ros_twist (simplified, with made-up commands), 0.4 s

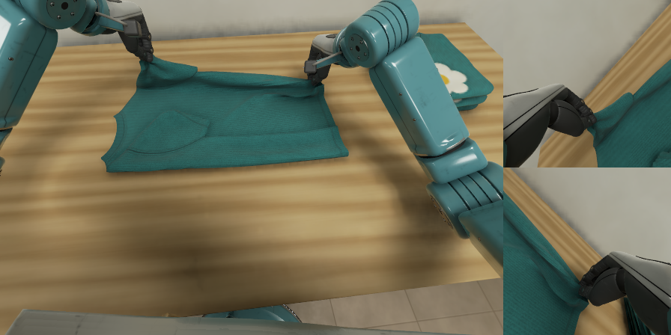R 655 -121 839, 13 2 -99, 98 15 14, 0, tips 16 44 122, 22 53 125, 6 53 124. L 632 244 900, 14 1 -99, -99 0 -14, 0, tips 13 -50 121, 21 -48 123, 4 -54 125. Base. Camera 203 3 1196, 51 2 -86, 5 -100 0

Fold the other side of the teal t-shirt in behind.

right_twist: {linear: {x: 0.000, y: 0.000, z: -0.002}, angular: {x: 0.00, y: 0.00, z: 0.00}}
right_gripper: {position: 0.000}
right_thumb: {thumb_x: 0.000, thumb_y: 0.000, thumb_z: 0.000}
right_index: {index_x: 0.000, index_y: 0.000, index_z: 0.000}
right_middle: {middle_x: 0.000, middle_y: 0.000, middle_z: 0.000}
left_twist: {linear: {x: 0.001, y: -0.001, z: -0.002}, angular: {x: 0.00, y: 0.00, z: 0.00}}
left_gripper: {position: 0.000}
left_thumb: {thumb_x: 0.000, thumb_y: 0.000, thumb_z: 0.000}
left_index: {index_x: 0.000, index_y: 0.000, index_z: 0.000}
left_middle: {middle_x: 0.000, middle_y: 0.000, middle_z: 0.000}
cmd_vel: {linear: {x: 0.000, y: 0.000}, angular: {z: 0.000}}
